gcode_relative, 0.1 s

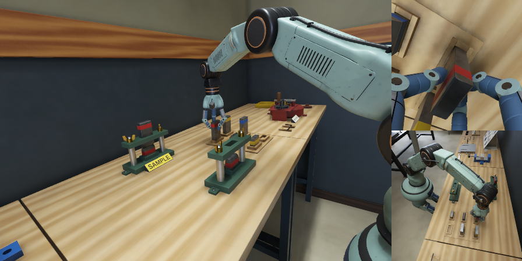R 548 -303 921, 0 0 -100, 100 0 0, 11, tips 0 -21 145, 6 8 141, -6 8 141. Base. Camera 81 411 1160, 60 -75 -28, -79 -61 -9

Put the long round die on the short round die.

G91 G1 X0.0 Y0.0 Z0.0 A0.0 B0.0 C0.0 S0.0
M100 (index) -0.1 -0.9 0.4
M100 (middle) -0.5 -1.3 -0.1
